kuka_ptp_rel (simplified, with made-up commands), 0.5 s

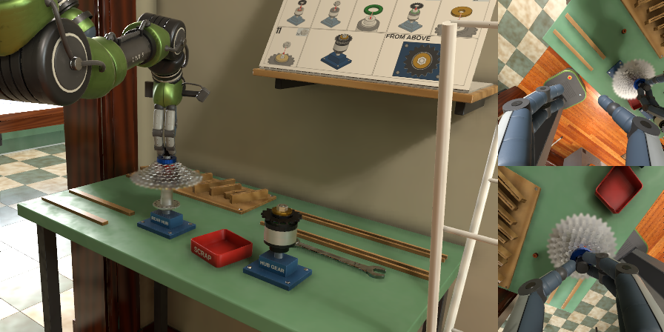R joints -38 19 81 9 -61 165, 524 143 173, 0 0 -100, -63 -77 0, 10, tips 0 -15 145, 12 11 146, -12 14 147. L joints 17 -15 140 30 -96 140, 373 253 285, 0 1 -100, 83 -56 0, 50, tips 0 34 145, 12 -33 147, -12 -33 146. Torso joints 823. Base. Camera 50 -757 435, 58 76 -28, 80 -60 5

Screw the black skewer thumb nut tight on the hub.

R: PTP_REL {A1 4.85, A2 6.85, A3 -10.52, A4 27.99, A5 -21.26, A6 -55.98}
R: GRIP(20.3)
R: SET_thumb({thumb_x 0.0, thumb_y -10.7, thumb_z 2.4})
R: SET_index({index_x 0.0, index_y 9.0, index_z 2.1})
R: SET_middle({middle_x 0.0, middle_y 10.1, middle_z 2.2})
L: PTP_REL {A1 -0.07, A2 0.10, A3 -0.10, A4 -0.04, A5 0.00, A6 0.06}
L: GRIP(51.0)
